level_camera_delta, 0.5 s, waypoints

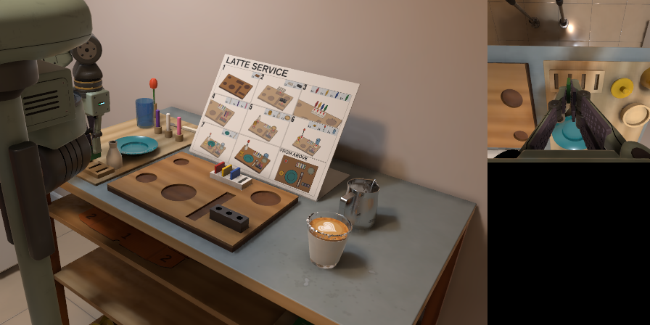R -350 469 1039, 0 100 0, -81 0 58, 6. Base. Camera 546, 2 43 90, 100 -6 0

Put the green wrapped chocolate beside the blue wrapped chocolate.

R584415486500501500501 B500500500
